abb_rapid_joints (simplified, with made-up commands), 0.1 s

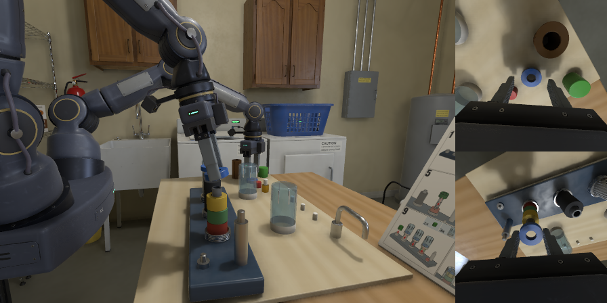R joints -54 17 -54 121 -18 37 33, 409 -233 173, 23 -8 -97, 34 94 0, 44. L joints -4 64 -1 54 -21 65 -35, 641 167 52, 0 0 -100, 74 67 0, 63. Torso joints 571. Base. Camera 315 -646 280, 27 95 -17, 96 -27 0
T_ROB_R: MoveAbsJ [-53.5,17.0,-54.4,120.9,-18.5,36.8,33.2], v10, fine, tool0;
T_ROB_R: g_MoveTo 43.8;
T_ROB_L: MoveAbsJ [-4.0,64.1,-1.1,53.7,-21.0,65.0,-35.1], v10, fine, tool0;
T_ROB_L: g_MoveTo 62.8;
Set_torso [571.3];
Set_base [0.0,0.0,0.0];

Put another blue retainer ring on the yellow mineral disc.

T_ROB_R: MoveAbsJ [-53.2,19.3,-55.4,123.1,-16.5,32.7,31.7], v150, fine, tool0;
T_ROB_R: g_MoveTo 33.8;
